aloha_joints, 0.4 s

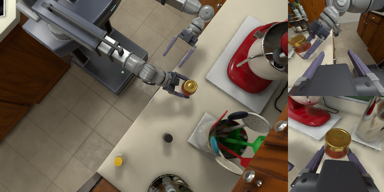R joints -4 42 42 28 -40 -34, 709 -49 1007, 74 36 -57, 43 -90 -1, 69. L joints 6 60 66 64 -97 -94, 568 15 1038, -2 -90 -44, -100 3 -1, 80. Torso joints 654. Camera 650 -319 1887, -10 13 -99, 80 60 0
[0.112, 0.060, 0.066, 1.110, -1.693, -1.638, 1.00, -0.075, 0.042, 0.042, 0.485, -0.700, -0.597, 0.86, 0.654]

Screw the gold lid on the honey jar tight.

[0.112, 0.059, 0.066, 1.108, -1.694, -1.639, 1.00, -0.075, 0.042, 0.042, 0.486, -0.700, -0.598, 0.74, 0.606]
